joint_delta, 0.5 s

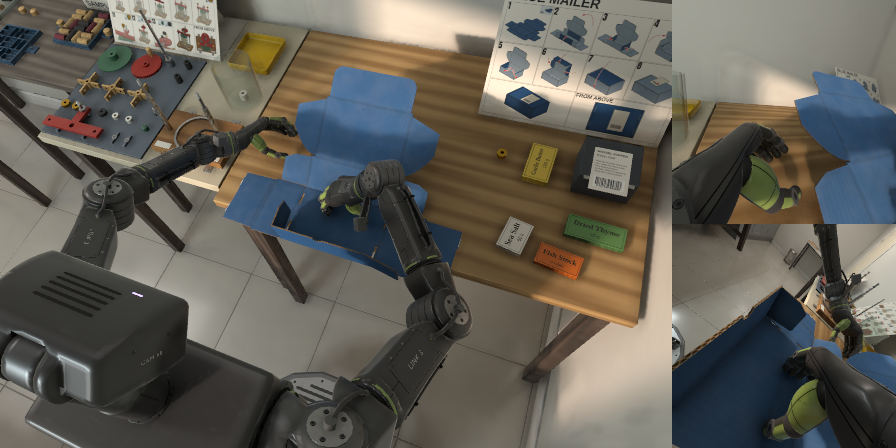R joints 56 17 -55 71 78 -73 -54, 529 -14 897, 5 0 -100, -1 100 0, 77, tips 15 1 125, 21 93 125, 4 92 125, -12 93 122, -28 94 107. L joints 69 35 -103 41 18 35 117, 679 208 911, 15 -80 -59, -96 3 -28, 50, tips 15 -14 124, 21 -79 125, 4 -79 125, -12 -80 122, -28 -82 109. Torso joints 468. Base. Camera 50 -325 1866, 40 29 -87, 37 -92 -14

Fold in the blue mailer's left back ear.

R499497490494487501506501t500500499i501502500m498500501r500500500l500501500 L541528468633499404552501t500500500i500500500m500500501r500499500l500500500 B500500500
